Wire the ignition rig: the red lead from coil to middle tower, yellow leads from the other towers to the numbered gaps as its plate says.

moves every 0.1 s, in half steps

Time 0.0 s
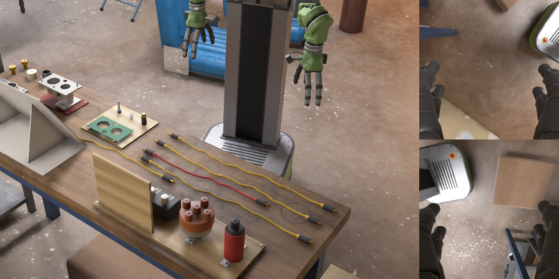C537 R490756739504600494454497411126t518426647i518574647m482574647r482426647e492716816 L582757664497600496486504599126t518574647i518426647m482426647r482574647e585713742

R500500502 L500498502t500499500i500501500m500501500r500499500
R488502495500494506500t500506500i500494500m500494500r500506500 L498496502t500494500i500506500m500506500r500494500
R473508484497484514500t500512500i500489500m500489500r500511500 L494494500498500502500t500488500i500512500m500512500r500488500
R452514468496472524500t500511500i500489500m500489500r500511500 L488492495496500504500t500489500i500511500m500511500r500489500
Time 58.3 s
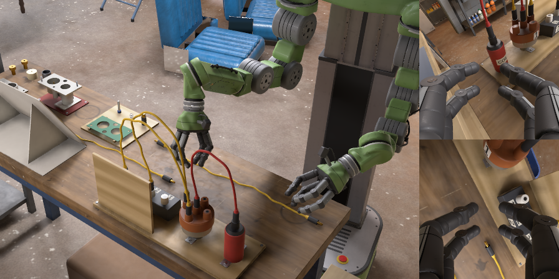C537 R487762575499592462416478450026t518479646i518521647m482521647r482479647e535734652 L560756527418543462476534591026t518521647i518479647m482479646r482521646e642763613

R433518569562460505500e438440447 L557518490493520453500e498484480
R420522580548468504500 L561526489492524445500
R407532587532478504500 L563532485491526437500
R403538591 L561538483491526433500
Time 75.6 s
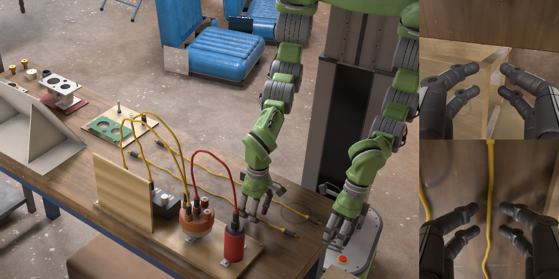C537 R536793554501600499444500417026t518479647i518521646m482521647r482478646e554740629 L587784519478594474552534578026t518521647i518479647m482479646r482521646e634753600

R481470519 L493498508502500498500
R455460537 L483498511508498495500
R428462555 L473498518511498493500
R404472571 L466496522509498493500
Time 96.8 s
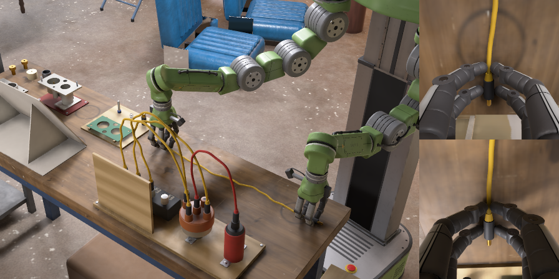C537 R464794636501600499440500420002t518491648i518509648m482515647r482484647e532743669 L574794553499600501560500580003t518508648i518490648m482484646r482516647e633751600

Rt500510495i500487494m500490496r500511496 L502500500t500490496i500512495m500510497r500490497
R504500500t500526485i500465478m500468483r500533483 Lt500474485i500534479m500532484r500468483
Rt500538472i500451457m500454465r500547465 Lt500462472i500549458m500546466r500453465
Rt500542467i500447449m500450458r500550458 Lt500459467i500553450m500549459r500450458
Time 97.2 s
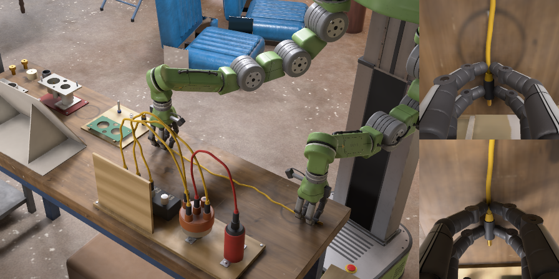C537 R464794636501600499440500420001t518492648i518508648m482513646r482488646e532743669 L574794553499600501560500580001t518507648i518490648m482488645r482513646e633751600

Rm500451459r500549459 Lr500451459
Rt500541468 Li500553451m500548460
R502494502 L502496502
R502478502e494494498 L502478500
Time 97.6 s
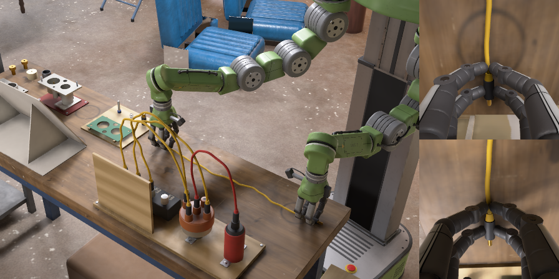C537 R464794636502600499440500420000t518492648i518508648m482513645r482489645e532743669 L574794553499600501560500580000t518507648i518490648m482488645r482512645e633751600

R502456500498500500500e490486497 L500452500500498504500
R501430492484510497500 L496422494499492516500
R497410484468520494500 L491404487500484530500
R494406473453530490500 L479400480501476546500e521488490
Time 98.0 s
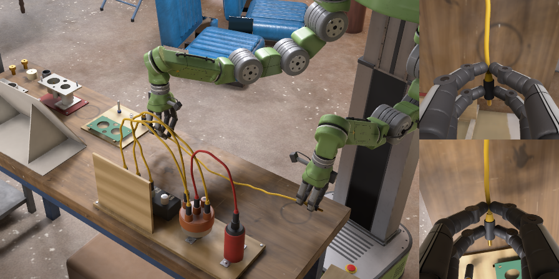C537 R463778633504598482432490428000t518492648i518508648m482513645r482489645e530737672 L572776551483598500552509585000t518507647i518490648m482488645r482512645e635744600

R493414461443536490500 L470406474500470556500
R493428455441538488500 L462420469500468558500
R494438451439538487500 L458432469499468560500
R494450449439540487500 L456446467499468560500
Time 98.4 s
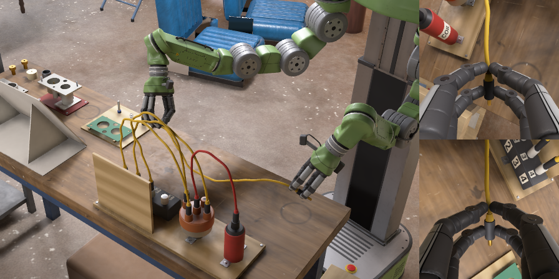C537 R461764623502584446415472455000t518492648i518508648m482513645r482489645e530736679 L563761545448585493527525593000t518507647i518490648m482488645r482512645e640748599

R494458447439540487500 L456454469499468560500
R496466446437540489500e515532511 L456462469499468562500e513570509
R496472444437540489500 L454468468499466562500
R500480442437540489500 L450476470499466562500
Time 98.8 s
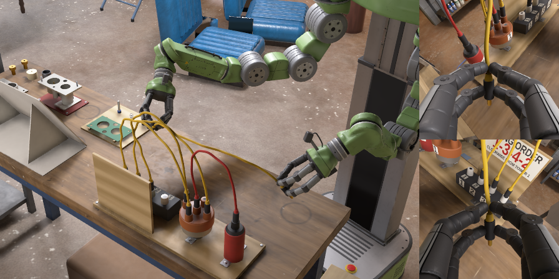C537 R459755609485548414404471501000t518492648i518508648m482513645r482489645e537746683 L550750537418550474487528595000t518506647i518490648m482488645r482512645e643760601

R507484436436540491500 L446484476497468560500
R517494429437540489500 L435494483497466560500
R528500424439540489500 L424500492499466560500
R540508425448534492500 L423506506498472552500
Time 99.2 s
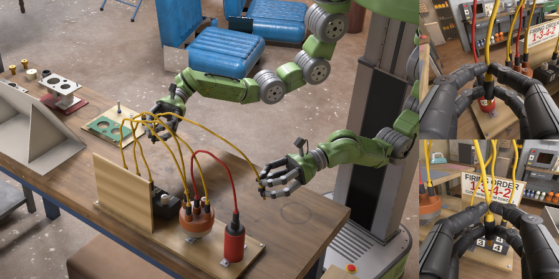C537 R462752593461510408408488538000t518492647i518508648m482513645r482489645e553763682 L535747533413513453455515588000t518506647i518490648m482488645r482512645e644770608

R549514430458528493500 L425510516497476542500
R557518430466522495500 L422508528497482534500
R570526421480514498500 L410508547498492520500
R569530413 L404508555
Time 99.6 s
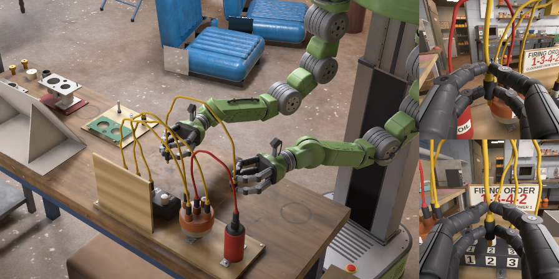C537 R474756577449494414414499551000t518492647i518508648m482513645r482489645e566772677 L517749539417496444444505583000t518506647i518490648m482488645r482512645e636773610

R537526407 L411506539
R503522408 L428506519
R482512424 L448506502
R476506446 L466504495500500500500
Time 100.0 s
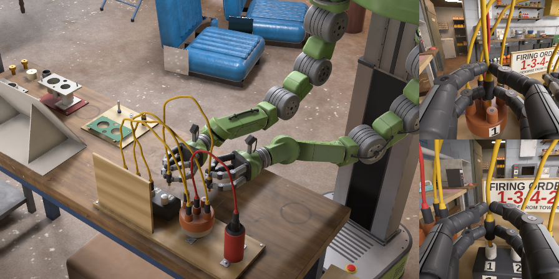C537 R474761559449493414414499551000t518492647i518508648m482513645r482489645e563770667 L502750542417496444444506582000t518506647i518490648m482488645r482512645e624770609

R482498469 L482498497
R491496483 L494496502
L500496502
R502496500
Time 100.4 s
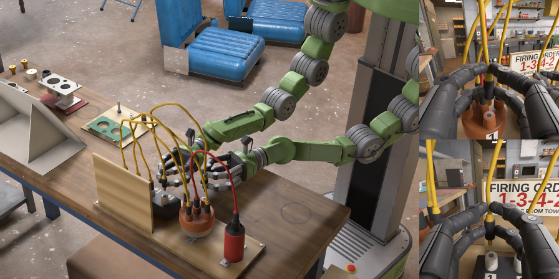C537 R472761556449493414414499551000t518492647i518508648m482513645r482489645e560768663 L500750542417496444444506582000t518506647i518490648m482488645r482512645e621769608

hold
L502500500
hold
hold
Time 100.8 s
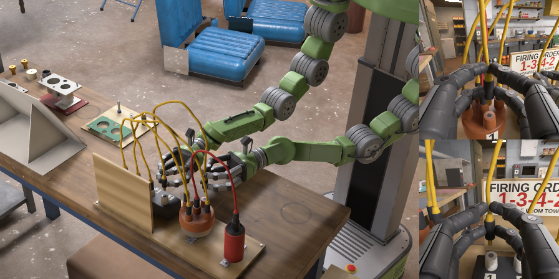C537 R472761555449494414414499551000t518492647i518508648m482513645r482489645e560768663 L500750542417496444444506582000t518506647i518490648m482488645r482512645e621769608

hold
hold
hold
R502506502 L502508500
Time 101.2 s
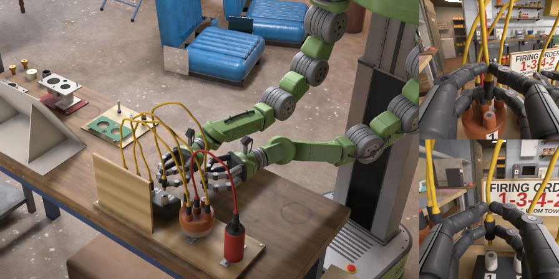C537 R472761556449494414414499551000t518492647i518508648m482513645r482489645e559768663 L500750542417496444444506582000t518506647i518490648m482488645r482512645e621769608

R500514502 L504518500502500502500
R500518502 L504522500
R502516502 L502518500t500461469
R504516502i500448450 L502516500
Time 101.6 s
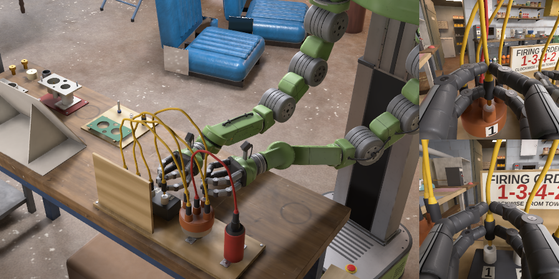C537 R471765556449494414414499551000t518492647i518508648m482513645r482489645e559770663 L500755542417496444444504582000t518506647i518490648m482488645r482512645e622770608

R504514500 L502514500
R500510496 L498512498
R498506494 L494508496
R498512496502500498500 L498512496500500498500
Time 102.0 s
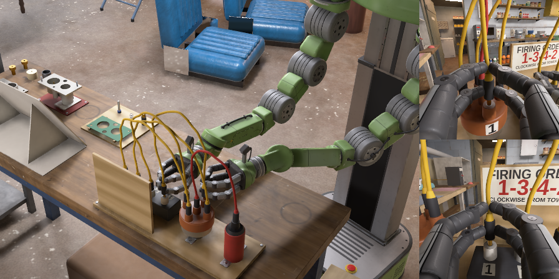C537 R471767555449493414414499551000t518492647i518508648m482513645r482489645e559771662 L500757541417495444444505582000t518506647i518490648m482488645r482512645e621771608

R500518500 L500520498502500498500r500452460
R500518502 L500520498
hold
hold
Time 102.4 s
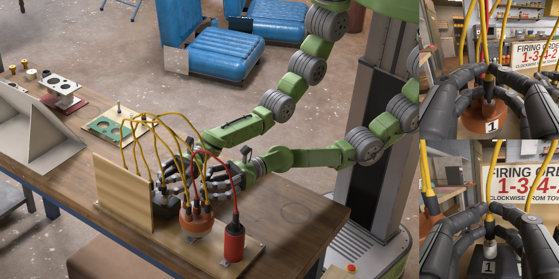C537 R471768555449494414414499551000t518492647i518508648m482513645r482488645e558771662 L500758541417495444444504583000t518506647i518490648m482488645r482512645e621771608

hold
R500524498 L498526498502500496500
R498534498504500498500 L498536496
R496540498504500496500 L496542494502500496500
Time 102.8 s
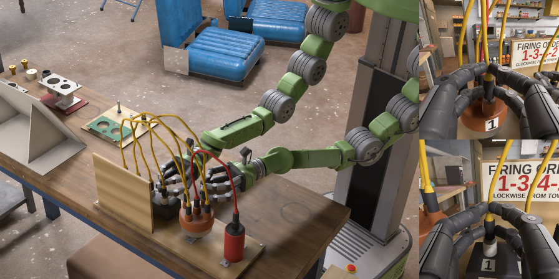C537 R471769555449494414414499551000t518493647i518506647m482512645r482488645e558771662 L500759541417495444444504583000t518506647i518490648m482488645r482512645e621772608

R496556498506500494500i500449452 L495556492505500492500
R494568496 L493570489
R490580495508500495500 L491582487505500490500
R490574495 L491576487
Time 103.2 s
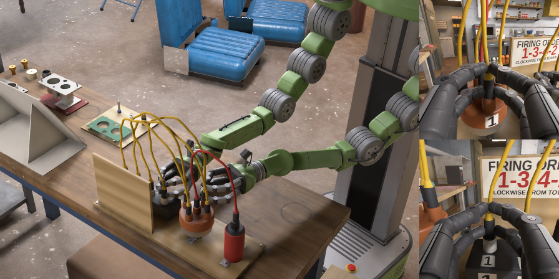C537 R471771555449494414414499551000t518493647i518506647m482512645r482488645e557771661 L500761541417495445444504583000t518506647i518490648m482488645r482512645e620772607

R492570495 L491572487
R496544496506500494500 L495546492505498492500
R500518498502500496500 L498520498502498496500
R500514500 L498514498
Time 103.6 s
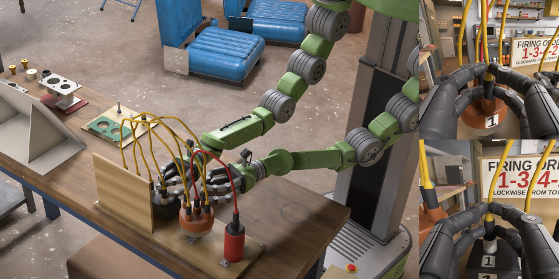C537 R471771555449494414414500551000t518493647i518506647m482512645r482488645e558772662 L500760541417495444444504583000t518506647i518490648m482488645r482512645e621773608

R500514500502500500500
L500514498
hold
hold
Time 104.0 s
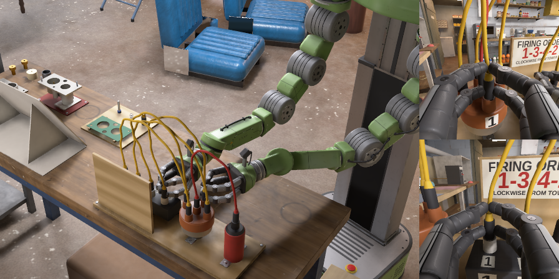C537 R471771555449494414414499551000t518493647i518506647m482512645r482488645e558772662 L500760541417496444444504583000t518506647i518490648m482488645r482512645e621773608

R500502500 L498504498
R500492500 L498496498
R500490500 L500494498
hold
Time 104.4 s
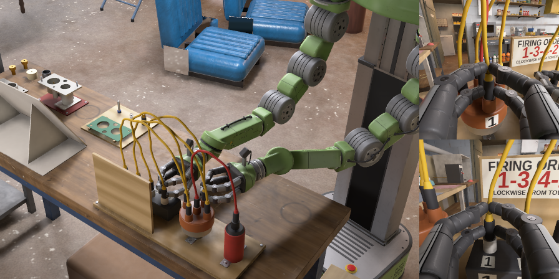C537 R471770555449495414414499551000t518493647i518506647m482512645r482488645e559772663 L500760541417497444444504583000t518506647i518490648m482488645r482512645e622772608

hold
R502494500t500540469i500450452m500452460r500548460 L502498500m500548461r500452461
R502498500500500500500t500530479i500460468m500461473r500539473 Lt500471480i500543467m500539474r500461474
R502498502t500507494i500487491m500485493r500515493 L502500500t500494494i500516489m500515493r500485493
Rt500490499i500510499m500505501r500495501 L504500502t500511499i500494498m500495501r500505501
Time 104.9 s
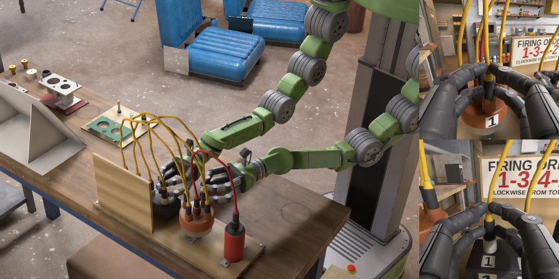C537 R471770556449495414414500551000t518492647i518506647m482512645r482487646e559772663 L500760541417497444444504583001t519507646i518490648m482488645r482513646e622772608

R504498504t500488500i500514500m500508501r500493501 L506498504t500514500i500490499m500492501r500507501
R507498511t500492501i500510501m500502501r500498501 L510498507t500508501i500494500m500497501r500502501
R516494523t500494501i500509501m500505501r500495501 L521494514t500506501i500493501m500495501r500505501
R525490536500500500500r500496500 L536492523i500495500r500504500
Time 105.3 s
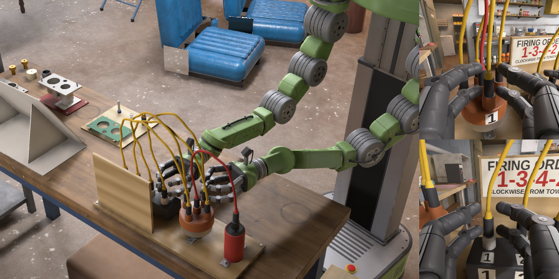C537 R472770558449496414414500551020t518482646i518518646m482518647r482482647e561773665 L502760543417497444444504583020t519518646i518483646m482482647r482518647e624773610

R536484557506500498500t500497500i500503500 L551486536502500494500i500496500m500497500
R547474574514498497500t500498500i500502500m500502500r500498500 L563480545505498486500t500502500m500498500
R552462584530496496500t500493500i500506500m500507500r500493500e546486558 L568472551510494471500t500507500i500493500m500493500r500507500e527504516
R550458588547498491500t500488500i500512500m500512500r500488500 L568472553515492457500t500512500i500488500m500488500r500512500
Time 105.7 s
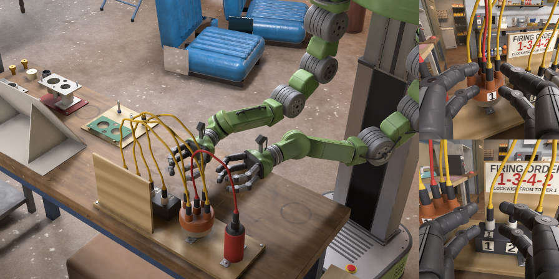C537 R482766572451507413413495549029t518477647i518523647m482522647r482478647e570773676 L515756552419509442443507582029t519523647i518478646m482478647r482522647e633776615

R538454581555500488500t500485500i500516500m500516500r500484500 L556474552520492449500t500516500i500484500m500484500r500516500
R531452569559498488500t500484500i500517500m500517500r500483500 L543476547520490445500t500516500i500484500m500483500r500516500
R520450552555498490500 L525476538520492449500
R509454537547498491500t500495500 L512480529517492459500
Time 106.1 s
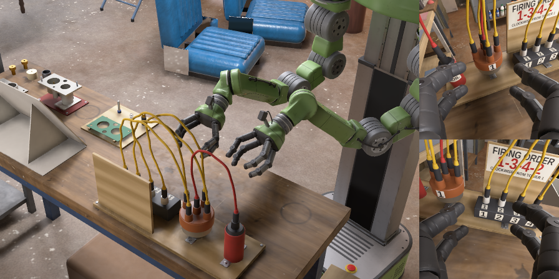C537 R489757588453544423412483544066t518458647i518541647m482540647r482459647e572762679 L524752562432545442443517580066t519542647i518460647m482459647r482540647e628767617

R504460522533498494500r500498500 L504486520510494471500i500497500
R503468512518500495500 L501490512505498484500
R504478506 L501492508503498492500r500501500
hold
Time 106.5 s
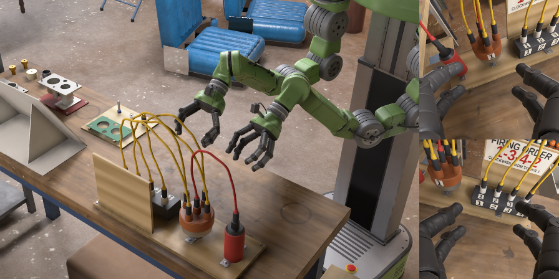C537 R489751591455557431411479541069t518457647i518543647m482543647r482457647e569754676 L525751565441556443443522580070t519543647i518457647m482457647r482542647e622760617

hold
hold
hold
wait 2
R502502498 L502500498
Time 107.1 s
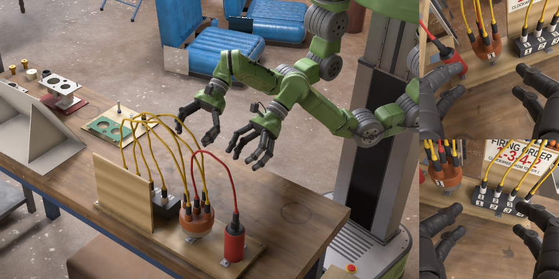C537 R489750591455557431411479541069t518457647i518543647m482543647r482457647e568754676 L525750565442557442443522579070t519543647i518457647m482457647r482543647e622760617

hold
hold
hold
hold
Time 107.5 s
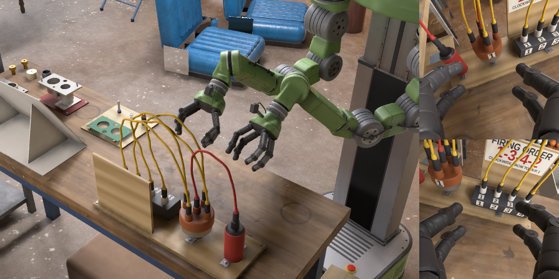C537 R489751591455557431411479541069t518457647i518543647m482543647r482457647e568754676 L525751565442557442443522579070t519543647i518457647m482457647r482543647e622760617

hold
hold
hold
hold
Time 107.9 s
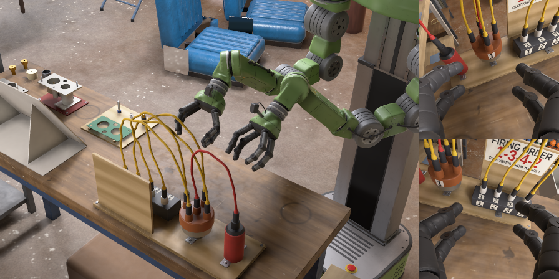C537 R489751591455557431411479541069t518457647i518543647m482543647r482457647e568754676 L525751565442557442443522579070t519543647i518457647m482457647r482543647e622760617

hold
hold
hold
hold
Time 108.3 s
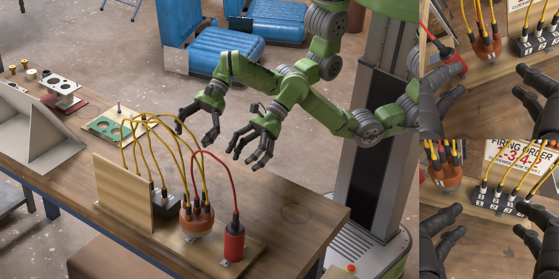C537 R489751591455557431411479541069t518457647i518543647m482543647r482457647e568754676 L525751565442557442443522579070t519543647i518457647m482457647r482543647e622760617

done
